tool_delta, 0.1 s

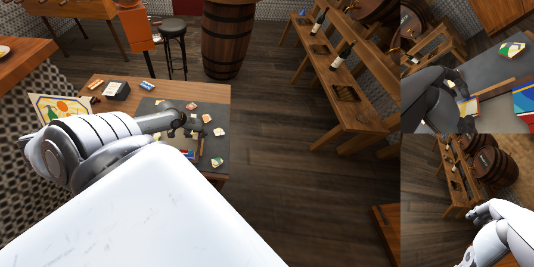R 532 167 107, 0 100 0, 73 0 68, 96, tips 17 -13 122, 29 106 123, 6 107 125, -18 107 121. L -22 643 394, 2 100 1, -99 2 -16, 18, tips 17 -23 108, 26 -68 109, 6 -45 63, -14 -43 56. Base. Head 47 57. Camera 1512, 0 84 54, 100 0 0

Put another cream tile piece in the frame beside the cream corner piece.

R500500500 L498502503500500498485t501494498i500507497m500500500r500500500 B500500500 E500500
